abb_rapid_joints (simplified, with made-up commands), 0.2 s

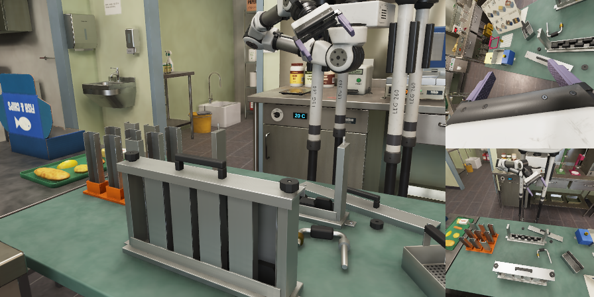R joints 91 100 -56 143 -58 45 39, 573 82 386, 46 69 -56, 48 -73 -49, 110. Torso joints 680. Base. Camera 1521 485 387, -75 -61 -27, -63 78 -3
MoveAbsJ [91.5,100.4,-55.8,142.8,-57.8,45.3,38.6], v10, fine, tool0;
g_MoveTo 110.0;
Set_torso [679.7];
Set_base [0.0,0.0,0.0];

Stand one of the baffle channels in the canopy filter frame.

MoveAbsJ [96.6,101.0,-53.9,143.3,-68.1,51.6,41.7], v300, fine, tool0;
Set_torso [678.8];
